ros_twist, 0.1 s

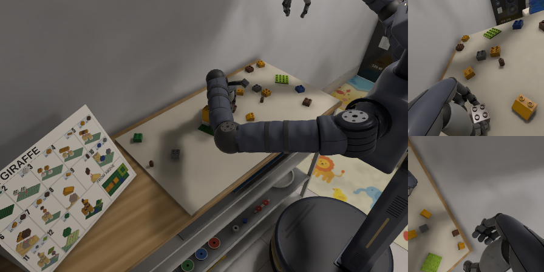R 569 -261 331, 0 0 -100, 91 42 0, 44, tips 15 17 124, 21 76 125, 4 76 125, -12 77 122, -28 79 109. L 579 97 40, -16 -7 -98, -46 89 1, 16, tips 15 -24 124, 16 -65 126, 7 -45 63, -10 -43 55, -22 -41 51. Camera -72 937 889, 50 -51 -70, -71 -70 0

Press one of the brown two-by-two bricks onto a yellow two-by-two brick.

right_twist: {linear: {x: 0.000, y: 0.000, z: 0.000}, angular: {x: 0.00, y: 0.00, z: 0.00}}
right_gripper: {position: 0.044}
right_thumb: {thumb_x: 0.000, thumb_y: 0.000, thumb_z: 0.000}
right_index: {index_x: 0.000, index_y: 0.000, index_z: 0.000}
right_middle: {middle_x: 0.000, middle_y: 0.000, middle_z: 0.000}
right_ring: {ring_x: 0.000, ring_y: 0.000, ring_z: 0.000}
right_little: {little_x: 0.000, little_y: 0.000, little_z: 0.000}
left_twist: {linear: {x: 0.006, y: 0.003, z: -0.003}, angular: {x: -0.51, y: 0.90, z: -0.02}}
left_gripper: {position: 0.001}
left_thumb: {thumb_x: 0.000, thumb_y: 0.000, thumb_z: 0.000}
left_index: {index_x: 0.000, index_y: 0.000, index_z: 0.000}
left_middle: {middle_x: 0.000, middle_y: 0.000, middle_z: 0.000}
left_ring: {ring_x: 0.000, ring_y: 0.000, ring_z: 0.000}
left_little: {little_x: 0.000, little_y: 0.000, little_z: 0.000}
